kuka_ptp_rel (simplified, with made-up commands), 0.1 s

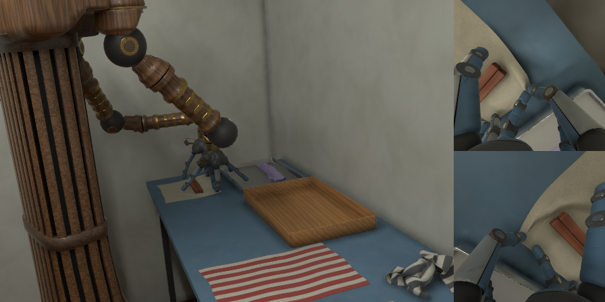R joints 16 43 -85 80 43 -86 -2, 598 69 19, 0 0 -100, 42 91 0, 25, tips 0 -22 179, 146 0 157, 0 22 179, -145 0 158. L joints 47 38 -81 85 38 -92 -83, 668 222 39, 0 0 -100, 42 91 -1, 0, tips 0 9 180, 116 0 177, 0 -9 180, -116 0 177. Torso joints 512. Base. Camera -580 -1548 725, 59 76 -26, 77 -63 -8

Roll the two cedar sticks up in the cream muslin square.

R: PTP_REL {A1 0.18, A2 -0.06, A3 -0.08, A4 0.15, A5 -0.06, A6 -0.05, A7 -0.02}
R: GRIP(41.1)
R: SET_thumb({thumb_x 0.0, thumb_y -6.9, thumb_z -0.1})
R: SET_middle({middle_x 0.0, middle_y 5.6, middle_z 0.0})
L: PTP_REL {A1 0.14, A2 -0.07, A3 0.52, A4 -0.39, A5 1.04, A6 0.16, A7 -0.78}
